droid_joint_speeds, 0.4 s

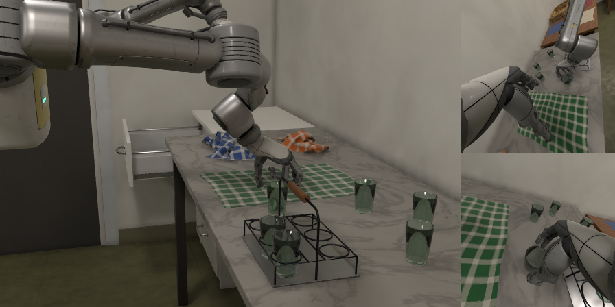R joints 86 10 -94 65 -129 68 -59, 673 133 890, 12 23 -97, 89 -46 0, 70, tips 12 9 134, 26 95 136, 6 95 135, -11 44 70. L joints 47 78 -26 107 100 -73 -13, 620 374 1163, 0 0 -100, -63 78 0, 104, tips 9 10 133, 25 -112 135, 6 -113 135, -11 -113 131. Torso joints 787. Base. Camera 216 -1063 1319, 26 93 -26, 96 -27 0

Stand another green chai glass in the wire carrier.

[-0.04, -0.03, -0.02, -0.05, -0.03, -0.04, 0.01, 0.32, 0.001, -0.004, 0.000, 0.000, -0.003, 0.000, 0.002, 0.000, 0.000, 0.000, 0.000, 0.002, 0.00, 0.00, 0.00, 0.00, 0.00, 0.00, 0.00, 0.00, 0.000, 0.000, 0.000, 0.000, 0.000, 0.000, 0.000, 0.000, 0.000, 0.000, 0.000, 0.000, 0.000, 0.000, 0.000, 0.000]
